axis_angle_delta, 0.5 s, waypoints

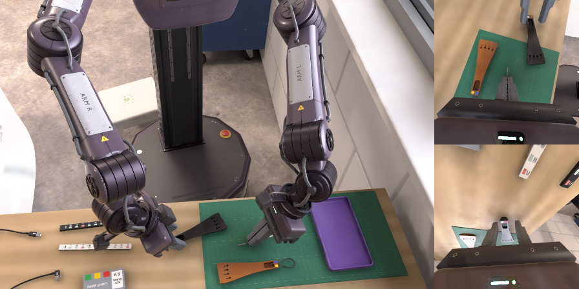R 627 -170 22, -9 47 -88, -98 -19 0, 36. L 677 -9 17, 0 -50 -87, -100 -1 0, 1. Camera 1047 -226 836, -60 20 -77, 29 96 3

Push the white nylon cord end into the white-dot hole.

right position: 0.4 -0.1 -0.2; gripper: 0.0
left position: 0.0 0.0 -0.1; rotation: -0.23 -0.26 -0.94 0.4; gripper: 0.4
